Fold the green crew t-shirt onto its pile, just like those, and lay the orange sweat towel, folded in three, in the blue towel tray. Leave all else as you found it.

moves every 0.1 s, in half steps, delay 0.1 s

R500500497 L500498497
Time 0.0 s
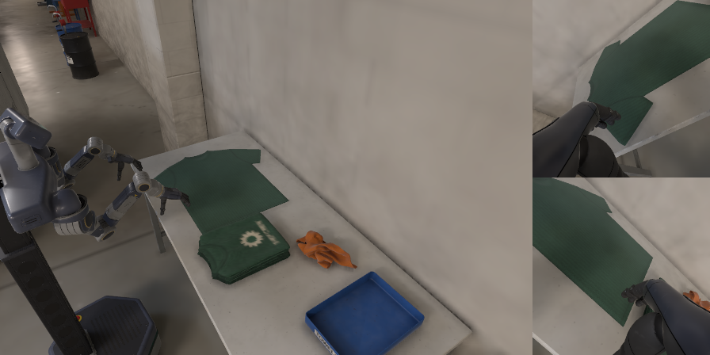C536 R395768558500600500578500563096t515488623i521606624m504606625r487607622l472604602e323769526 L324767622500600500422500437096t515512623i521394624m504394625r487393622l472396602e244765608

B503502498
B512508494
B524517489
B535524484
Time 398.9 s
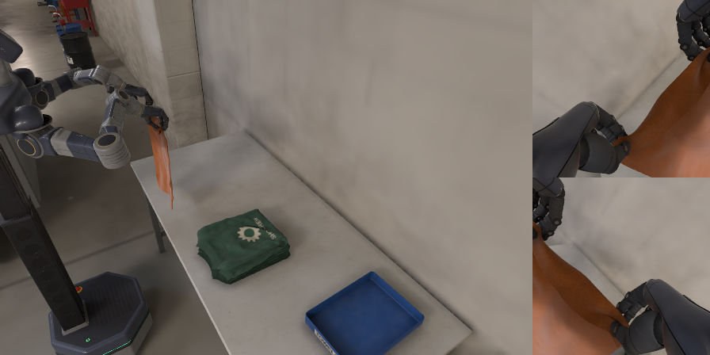C536 R383683593515598515568479570003t519543622i523561626m504560626r487553622l472555609e375650490 L356683637520598506406521474000t519452621i519437626m504444625r487448621l473446609e262659676

hold
hold
R500500500 L500500500
hold
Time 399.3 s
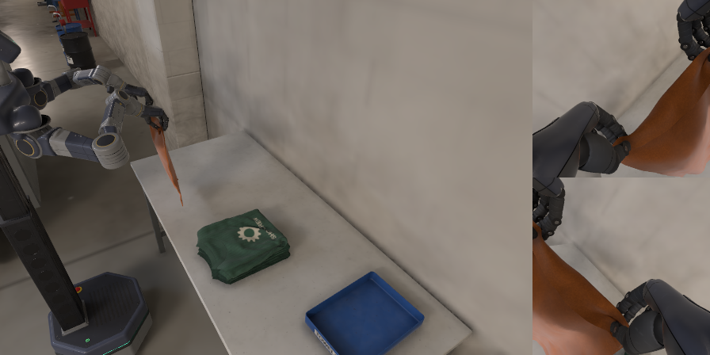C536 R384684594514598514568480570003t519543622i523561626m504560626r487553622l472555609e375650491 L358684638520598506406520473000t519452621i519437626m504444625r487448621l473446609e263659676

hold
hold
hold
hold
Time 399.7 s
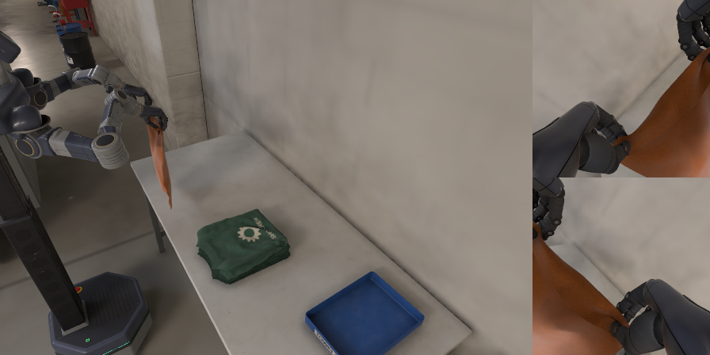C536 R384684593515598515568479570003t519543622i523561626m504560626r487553622l472555609e375650490 L357683638520598506406521473000t519452621i519437626m504444625r487448621l473446609e262659676

hold
hold
L495498496
R486498492499500502500 L485496490499500502500
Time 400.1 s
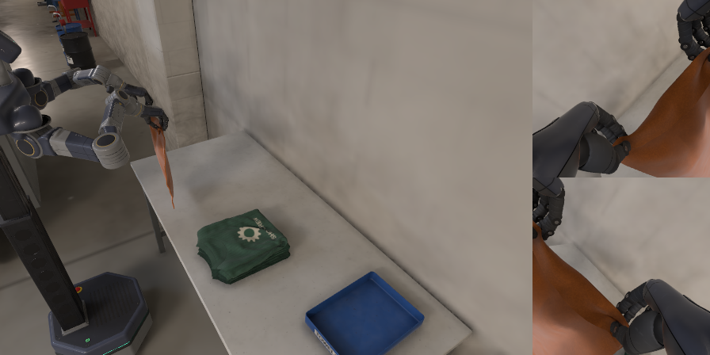C536 R384684593514598514568480570003t519543622i523561626m504560626r487553622l472555609e375650491 L357684638520598505406521474000t519452621i519437626m504444625r487448621l473446609e262659676

R474498485 L475496486499500504500
R462500478496500502500 L463496479499500507500
R455502473493500505500 L455494473499500507500
R449500471494500508500e498488493 L449494468497500508500e493486502
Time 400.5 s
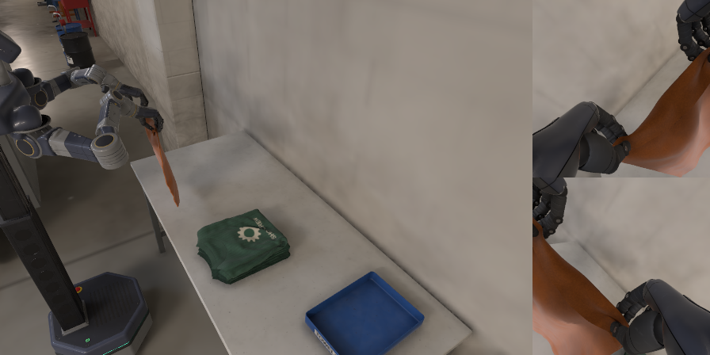C536 R377684589512599512569483571003t519542622i523561626m504560626r487553622l472555609e375649489 L350683634516599505405517473000t519452621i519437626m504444625r487448621l473446609e261658677

R443502468494500508500e498484493 L445494467497500510500e495484503
R442502467492500507500 L443494466497500510500e496486502
R445502467492500507500i497479491r500499500 L445494467497500510500e500486500
R448502469492500507500 L448496469497500510500e500484500
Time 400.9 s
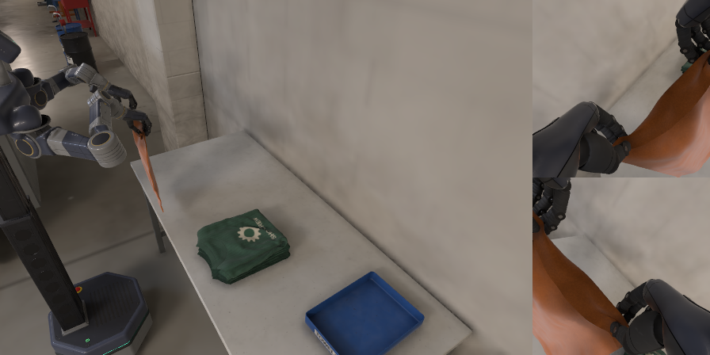C536 R363685581506600506569491571003t518542622i521560626m504560626r487553622l472555609e374646488 L336682625508600502404508473000t519453621i519438626m504444625r487448621l473446609e260655677

R453502473492500507500 L455496473498500509500
R463500479495500506500 L464496477498500506500
R472502483496500505500 L474496482498500506500
R483500489 L485498490
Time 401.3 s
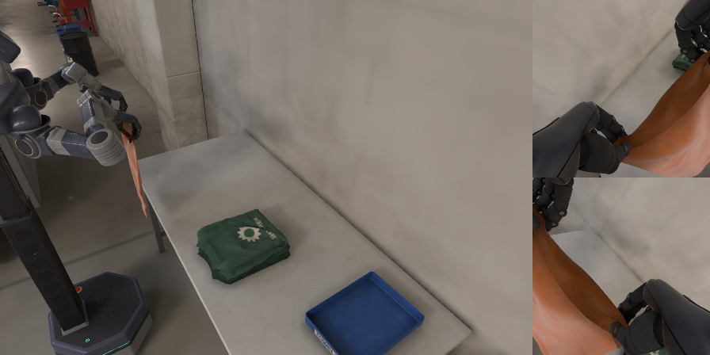C536 R356685577503600503570496572003t518542622i520560626m504560626r487552622l472555609e374645488 L330681621504600501404504473000t519453621i519438626m504444625r487448621l473446609e260653677

L494498495
hold
hold
hold
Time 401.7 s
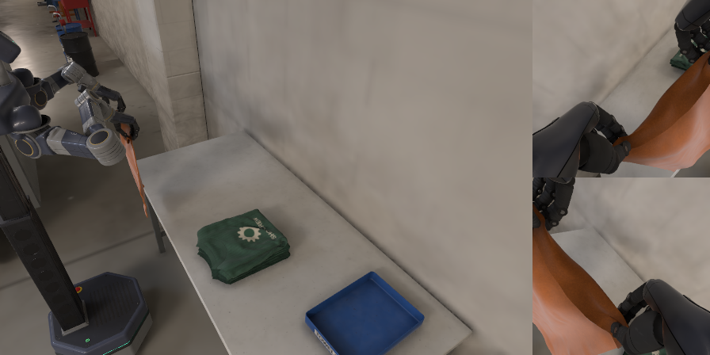C536 R356685577502600502570497572003t518542622i520560626m504560626r487552622l472555609e374645488 L329681621503600501404503473000t519453621i519438626m504444625r487448621l473446609e261652677

hold
hold
hold
hold
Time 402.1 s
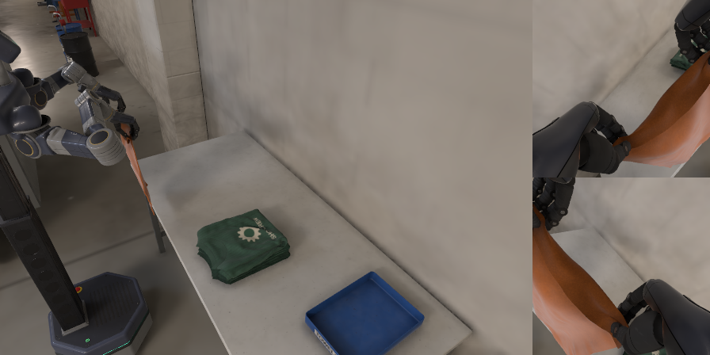C536 R356685577502600502570497572003t518542622i520560626m504560626r487552622l472555609e374645488 L329681621503600501404503473000t519453621i519438626m504444625r487448621l473446609e261652677

hold
hold
hold
hold
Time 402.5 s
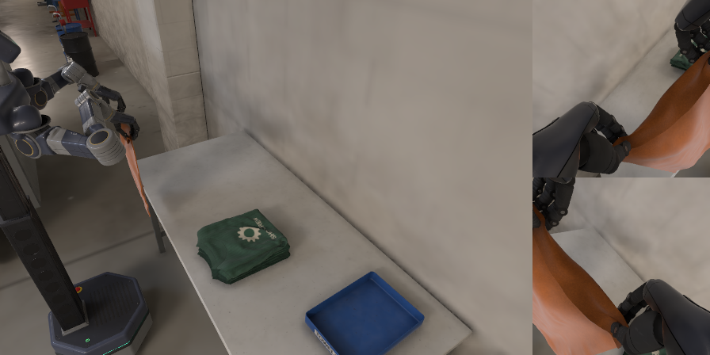C536 R356685577502600502570497572003t518542622i520560626m504560626r487552622l472555609e374645488 L329681621503600501404503473000t519453621i519438626m504444625r487448621l473446609e261652677

hold
hold
hold
hold
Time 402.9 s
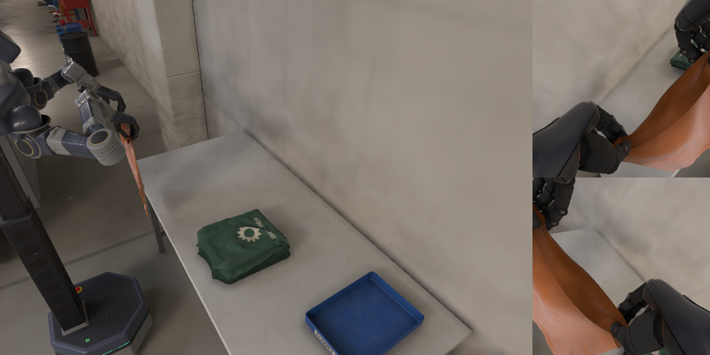C536 R356685577502600502570497572003t518542622i520560626m504560626r487552622l472555609e374645488 L329681621503600501404503473000t519453621i519438626m504444625r487448621l473446609e261652677

hold
hold
hold
hold
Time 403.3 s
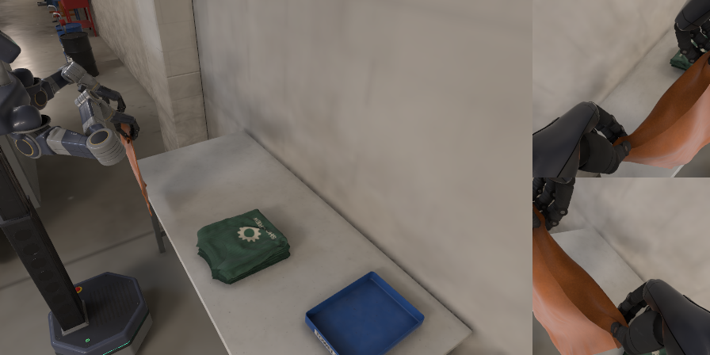C536 R356685577502600502570497572003t518542622i520560626m504560626r487552622l472555609e374645488 L329681621503600501404503473000t519453621i519438626m504444625r487448621l473446609e261652677

hold
hold
hold
hold
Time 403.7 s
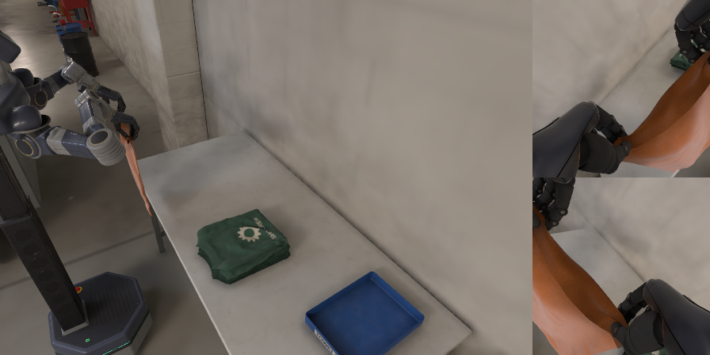C536 R356685577502600502570497572003t518542622i520560626m504560626r487552622l472555609e374645488 L329681621503600501404503473000t519453621i519438626m504444625r487448621l473446609e261652677

hold
hold
hold
hold
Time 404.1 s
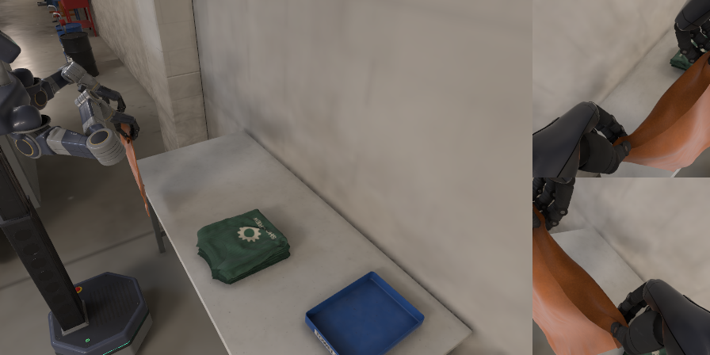C536 R356685577502600502570497572003t518542622i520560626m504560626r487552622l472555609e374645488 L329681621503600501404503473000t519453621i519438626m504444625r487448621l473446609e261652677

hold
hold
hold
hold
